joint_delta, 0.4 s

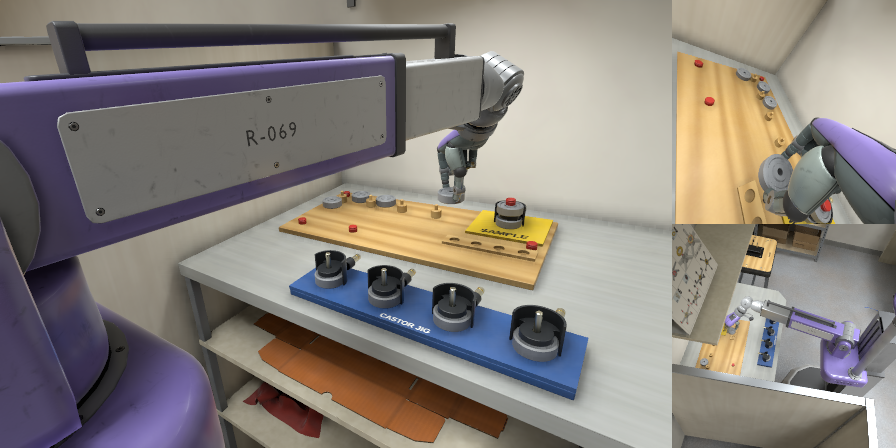R joints 12 90 148 31 -67 -58, 744 -45 116, 1 0 -100, 77 64 1, 22, tips 15 15 122, 14 72 123, 7 33 70, -8 28 64, -17 31 57. Torso joints 598. Base. Camera 28 -292 365, 75 54 -39, 57 -82 -7

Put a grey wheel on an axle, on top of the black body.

R611499459560343269485t500523494i504474494m500500499r500500498l500500501 B500500500
